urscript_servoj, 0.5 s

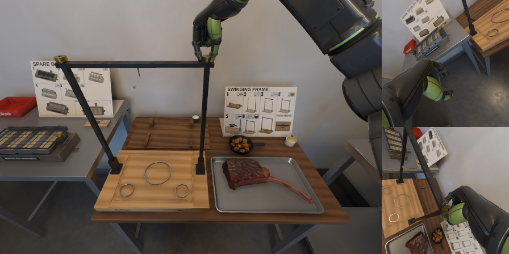R joints 109 19 -65 68 86 -89 13, 553 -39 1298, 1 -1 -100, 77 64 0, 6, tips 10 33 124, 21 63 125, 7 44 70, -10 41 62, -22 41 56. L joints 90 138 -89 114 104 -57 -23, 180 580 1024, -1 -2 -100, -100 -9 2, 42, tips 15 -18 124, 24 -75 125, 7 -76 125, -10 -40 66, -22 -39 60. Torso joints 458. Base. Head 0 41. Camera 105 3 1436, 76 0 -65, 0 -100 0
servoj([1.8979, 0.3244, -1.1304, 1.1848, 1.5097, -1.5543, 0.2186]) # right
rq_move(240) # right
set_thumb([0.010, 0.033, 0.124]) # right
set_index([0.021, 0.063, 0.125]) # right
set_middle([0.007, 0.044, 0.070]) # right
set_ring([-0.010, 0.041, 0.062]) # right
set_little([-0.022, 0.041, 0.056]) # right
servoj([1.5698, 2.4062, -1.5510, 1.9817, 1.8210, -1.0005, -0.3986]) # left
rq_move(143) # left
set_thumb([0.015, -0.018, 0.124]) # left
set_index([0.024, -0.075, 0.125]) # left
set_middle([0.007, -0.076, 0.125]) # left
set_ring([-0.010, -0.040, 0.066]) # left
set_little([-0.022, -0.039, 0.060]) # left
set_torso([0.458])
set_base([0.000, 0.000, 0.0000])
set_head([-0.0011, 0.7079])

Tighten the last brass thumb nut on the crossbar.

servoj([1.8987, 0.3249, -1.1306, 1.1828, 1.5083, -1.5549, 0.2181]) # right
rq_move(227) # right
set_thumb([-0.001, 0.031, 0.124]) # right
set_index([0.030, 0.066, 0.126]) # right
set_middle([0.007, 0.044, 0.069]) # right
set_little([-0.021, 0.041, 0.056]) # right
servoj([1.5699, 2.4063, -1.5513, 1.9811, 1.8214, -1.0005, -0.3995]) # left
rq_move(142) # left
set_middle([0.006, -0.076, 0.125]) # left
set_little([-0.021, -0.039, 0.059]) # left
set_base([0.000, 0.000, -0.0003])
